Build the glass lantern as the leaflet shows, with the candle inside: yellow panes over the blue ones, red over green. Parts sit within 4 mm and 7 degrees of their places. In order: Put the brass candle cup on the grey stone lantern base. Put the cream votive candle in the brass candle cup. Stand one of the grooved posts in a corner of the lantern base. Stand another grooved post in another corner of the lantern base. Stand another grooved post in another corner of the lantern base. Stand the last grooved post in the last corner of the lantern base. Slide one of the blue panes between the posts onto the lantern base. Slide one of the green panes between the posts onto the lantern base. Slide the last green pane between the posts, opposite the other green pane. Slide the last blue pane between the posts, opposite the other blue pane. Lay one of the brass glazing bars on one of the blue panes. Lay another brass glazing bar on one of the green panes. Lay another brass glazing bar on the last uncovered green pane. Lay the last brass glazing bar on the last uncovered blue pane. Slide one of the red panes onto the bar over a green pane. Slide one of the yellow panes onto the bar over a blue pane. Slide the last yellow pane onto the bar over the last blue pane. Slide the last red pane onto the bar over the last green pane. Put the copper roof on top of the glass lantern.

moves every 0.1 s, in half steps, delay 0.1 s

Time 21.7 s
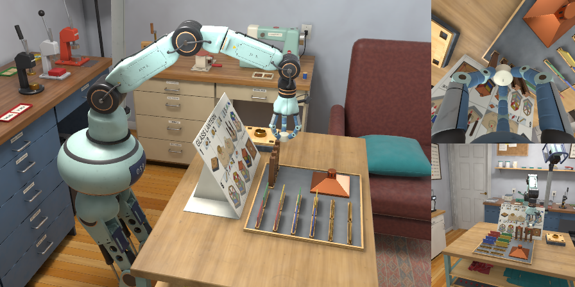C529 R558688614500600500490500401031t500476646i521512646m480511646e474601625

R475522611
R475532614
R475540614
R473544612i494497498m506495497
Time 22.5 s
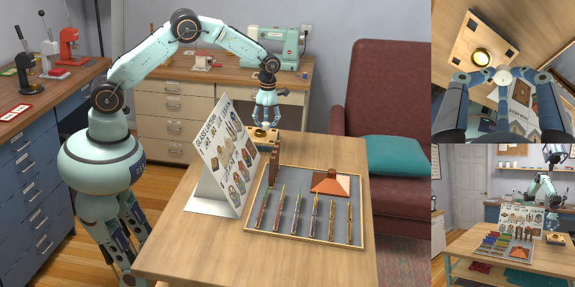C529 R548702661500600499490499401031t500476646i521512646m480511647e473600646

R489526545t500506498i494496497m507495497
R494518523
R498512506t500505498i495497498m506496497
R500506500
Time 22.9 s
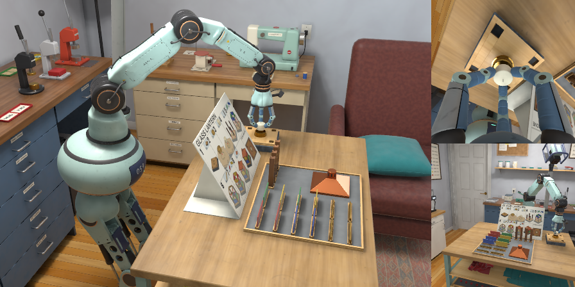C529 R545708670500600499490499401031t500477646i521512646m480511647e473602649

hold
R500500500501498498500
hold
R500498500500500500500
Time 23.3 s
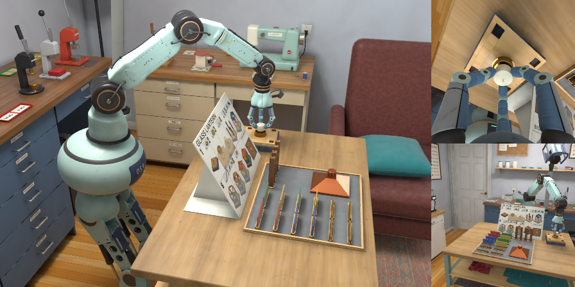C529 R546708670501600500491500400031t500476646i521512646m480511646e473602649

hold
hold
hold
R501506498
R501512498
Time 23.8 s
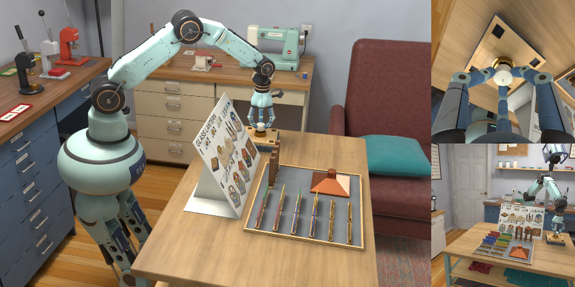C529 R546708670500600500490500400031t500476646i521512646m480511646e474602649

R501516498
R500516500
R498514499
R498514499
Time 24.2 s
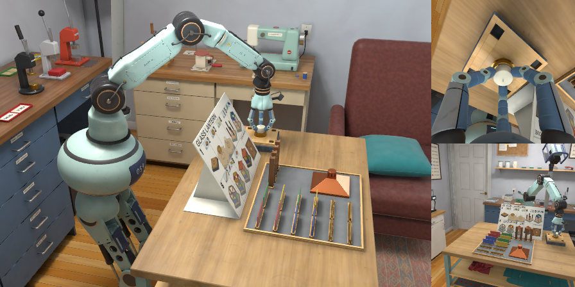C529 R546711670500600500490500400031t500476646i521512646m480511646e475603649

hold
R500504500
hold
hold
hold
